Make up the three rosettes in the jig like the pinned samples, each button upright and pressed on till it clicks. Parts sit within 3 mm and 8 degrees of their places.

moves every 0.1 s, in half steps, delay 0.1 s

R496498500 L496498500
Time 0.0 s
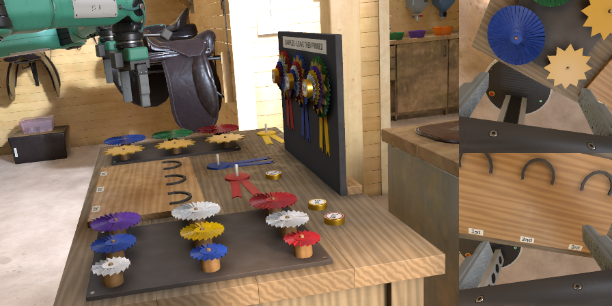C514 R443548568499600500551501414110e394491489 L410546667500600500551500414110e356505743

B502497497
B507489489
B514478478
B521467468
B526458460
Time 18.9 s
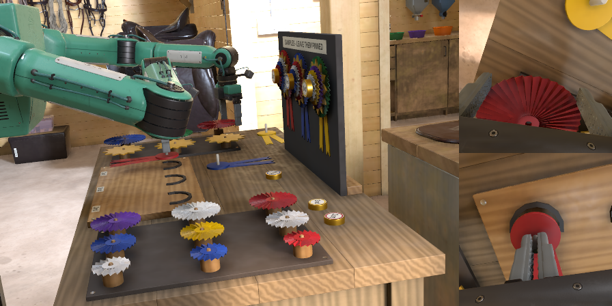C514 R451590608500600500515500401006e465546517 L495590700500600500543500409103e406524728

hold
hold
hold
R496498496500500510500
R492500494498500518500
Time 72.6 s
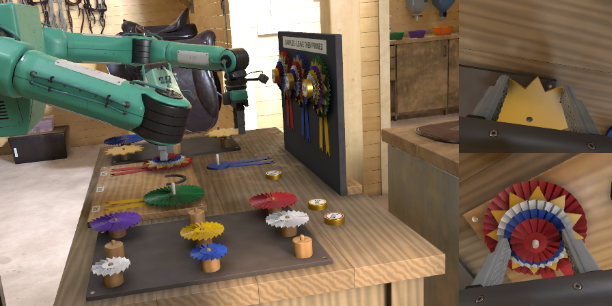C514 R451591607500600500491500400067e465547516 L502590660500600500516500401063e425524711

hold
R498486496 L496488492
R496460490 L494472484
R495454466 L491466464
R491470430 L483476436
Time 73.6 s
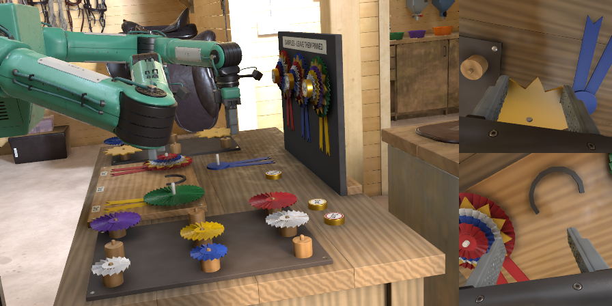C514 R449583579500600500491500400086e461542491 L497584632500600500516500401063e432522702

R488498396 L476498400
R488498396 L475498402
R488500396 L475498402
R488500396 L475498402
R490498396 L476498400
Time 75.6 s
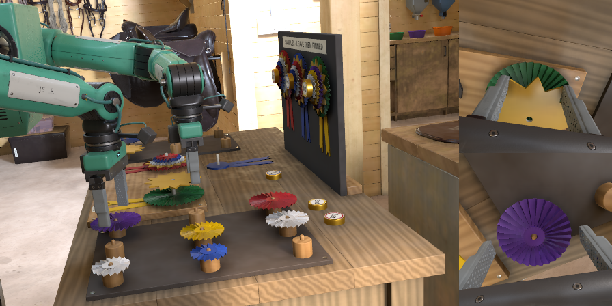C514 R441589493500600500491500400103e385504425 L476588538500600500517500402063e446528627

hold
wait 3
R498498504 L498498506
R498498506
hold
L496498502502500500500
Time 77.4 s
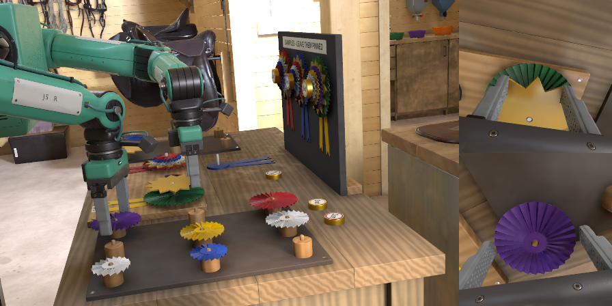C514 R441593493500600500491500400103e387505425 L476591538500600501517501402063e446529626

L496518502
L498514502
hold
hold
R498498500500500500485
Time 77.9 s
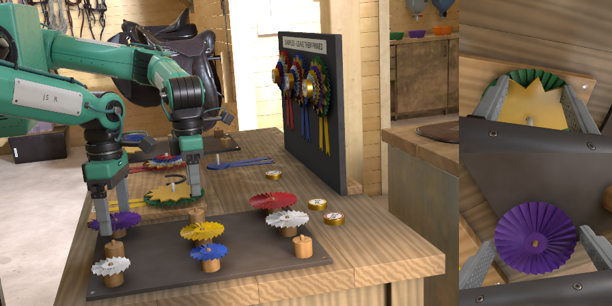C514 R441593493500600500491500400103e387505425 L476595538500600501517501402063e445531626

hold
hold
hold
hold
R498492502500500500495
R498486502
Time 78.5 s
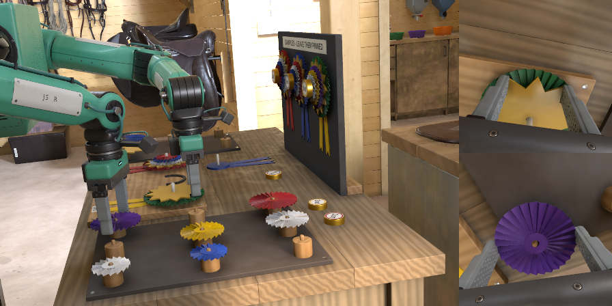C514 R441593493500600500491500400092e387505425 L476595538500600501517501402063e445531626

R498480502
R496476502
R496482502
hold
hold
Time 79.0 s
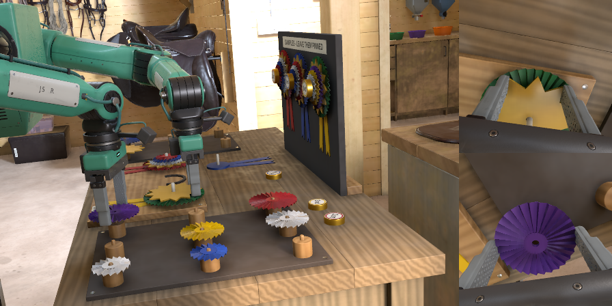C514 R441589493500600500491500400092e385504425 L476595538500600501517500402063e445531626

hold
L498498502500500500510
hold
hold
hold
L496482502
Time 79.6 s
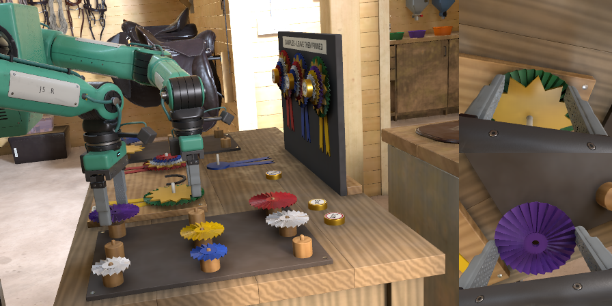C514 R441589493500600500491500400092e385504425 L476595538500600501517501402073e445531626

L496454502
R498498502 L500444508498492500500
L502456522498478500500
L503472536500466500500e506500530
L505486542500462500500
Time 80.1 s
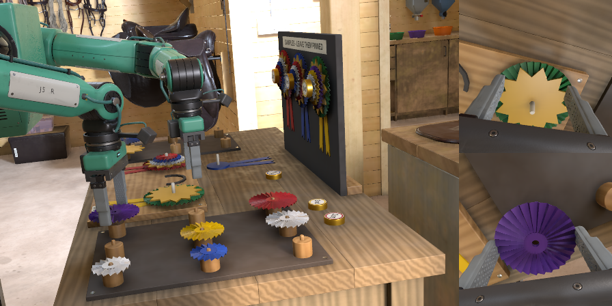C514 R441589493500600500491500400092e385504425 L476585541500600500528500404073e447526630

L505494546500462500467
L505496546500464500500
L505498546500462500500
L503498546500462500500
R500490504 L505498546500464500500
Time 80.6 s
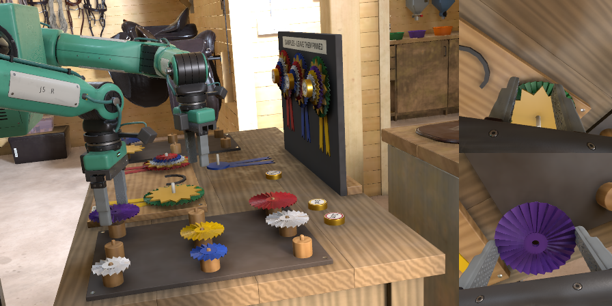C514 R441589493500600500491500400092e385504425 L478584553500600500561500421040e448527641

R504474512 L507498546502462500500
R512468530 L505498546500462500500
R523476552 L505498544500464500500
R533488571 L507498546500462500500
R539496581e602558526 L507498546500462500500
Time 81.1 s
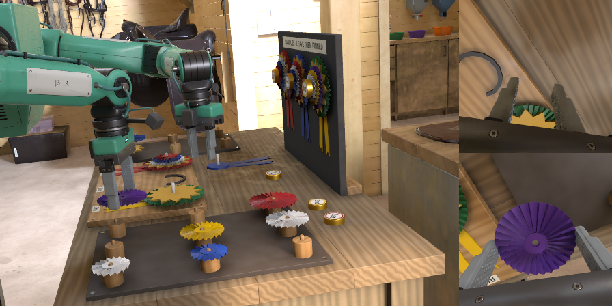C514 R445584502500600500491500400092e392508426 L480584566500600500585500448040e448529653

R539498585 L505498546500464500500
R541496585 L503498546500464500500
R537498585 L503498546500462500500
R537498581 L503498544500462500500
R533500573 L505498544500462500500
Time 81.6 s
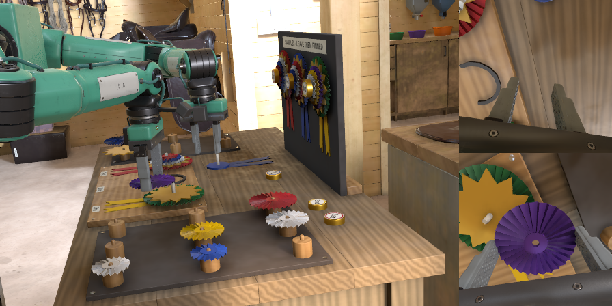C514 R457584527500600500491500400092e425525440 L483584579500600500599500485040e446530666

R529502562 L505498546500464500500
R519510546 L505498546500464500500
R510520526 L505498544500462500500
R502520512 L505498544500462500500e488512532
L505498544500464500500
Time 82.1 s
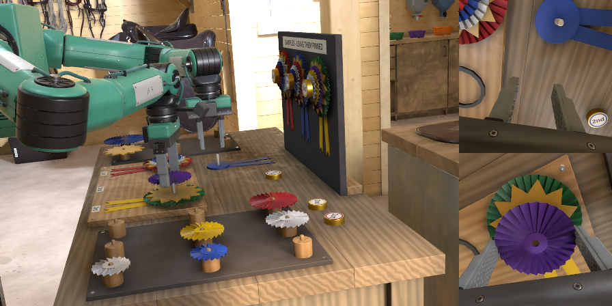C514 R463587537500600500491500400092e434531448 L485584590500600500598500518040e444531674

R498502502 L505498546500464500500
L505500548500462500500
L505502546500462500500
L505502544500462500500
L503510538500468500500
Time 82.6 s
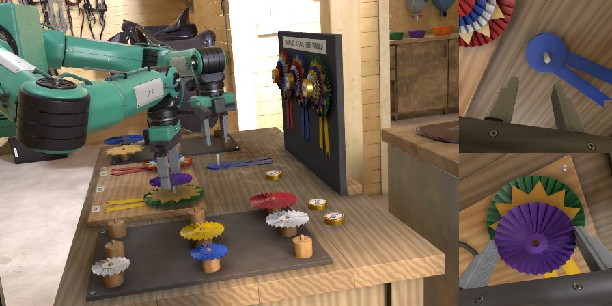C514 R463588537500600500491500400092e435531449 L487584604500600500583500555040e439533685

L502522524500478500500
L500522514500488500500
hold
hold
L498498500500500500500
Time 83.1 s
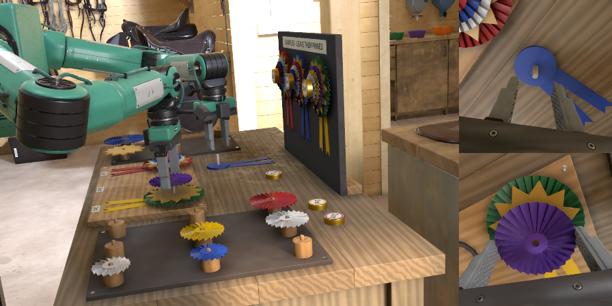C514 R463588537500600500491500400092e434531449 L488588608500600500577500564040e438536687

hold
R500498500 L496504504
R502498498 L490516508
R504500500 L488528508
R502502502 L492534504
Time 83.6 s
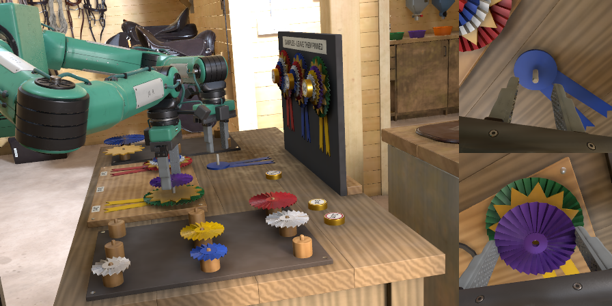C514 R463588537500600500491500400092e434531448 L486592608500600500577500564040e437537688

R498504502 L496534502
R498506500 L498528502
R498510500 L498516502
R498516502
R498518502 L498500502
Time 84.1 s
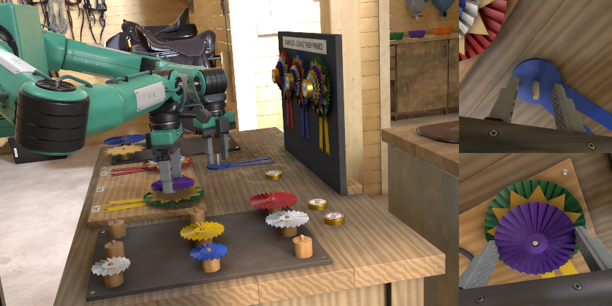C514 R464591537500600500491500400092e434533449 L486598608500600500577500564040e436540687

R500514502
R498508502
hold
hold
L498498500500500500460
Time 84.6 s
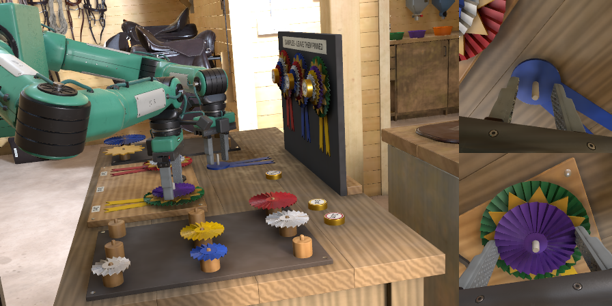C514 R464594537500600500491500400092e434534449 L486599609500600500577500564040e436540687

hold
hold
hold
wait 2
L498496502
L498492502
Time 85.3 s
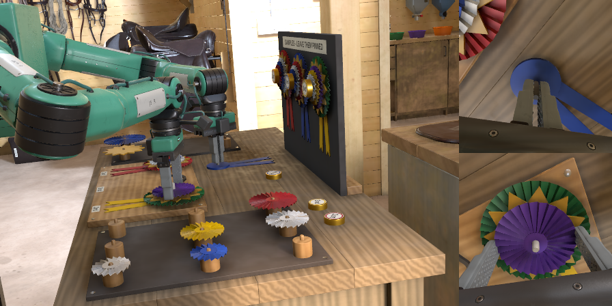C514 R464594537500600500491500400092e434534449 L486599608499600500577500564006e436540687

L498488502
L496480502
L496476502
L498482502
hold
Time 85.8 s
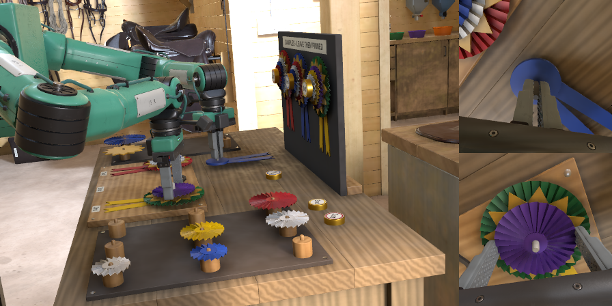C514 R464594537500600500491500400092e434534449 L486594608500600500577500564006e436538688

hold
hold
hold
R498498502500500500510
R498498502500500500509
hold
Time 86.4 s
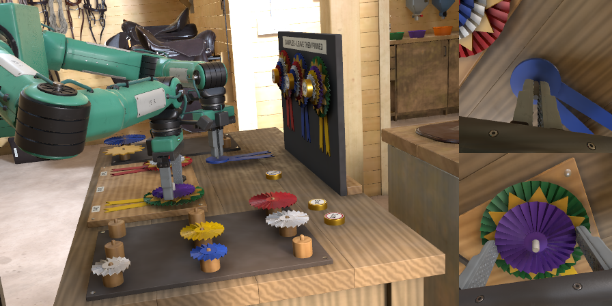C514 R464594537500600500491500400101e434534449 L486594609499600500577500564006e437538688

hold
R498492500 L498494502
R498468500 L498474502
R504446498 L498452500
R532450484500504500500 L496444500500508500500
R565468467500508500500 L494450498500518500500
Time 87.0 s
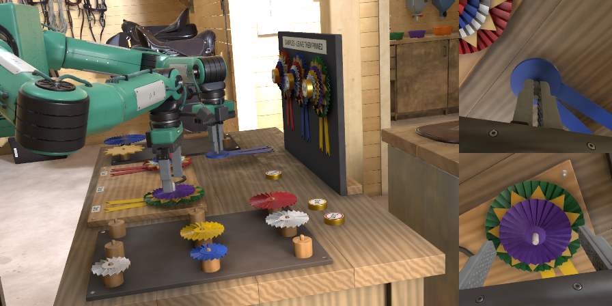C514 R465586536500600500491500400101e434530448 L486588608500600500577500564006e438534688

R583484455500508500500 L492466494500528500500
R589494453500508500460 L490480488500536500500
R591496453498508500460e512490506 L486490486500538500500
R591496453498508500469 L484492486500538500500
R591496453500510498500 L484494486500538500500
